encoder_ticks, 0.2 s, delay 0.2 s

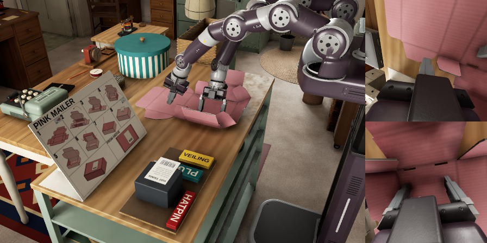R joints -21 79 16 63 62 27 -128, 477 68 880, -1 43 -90, 100 3 0, 90. L joints -6 70 29 37 0 24 -82, 648 126 945, 34 -4 -94, -94 -3 -34, 0. Torso joints 911. Base. Camera 57 1255 1689, 35 -75 -56, -91 -42 0
1807,2941,2231,2760,2753,2357,597,90,1979,2850,2375,2468,2047,2320,1112,0,911,0,0,2048

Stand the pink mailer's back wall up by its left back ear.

1804,2955,2232,2747,2763,2353,588,90,1980,2866,2366,2456,2048,2320,1111,0,910,0,0,2048
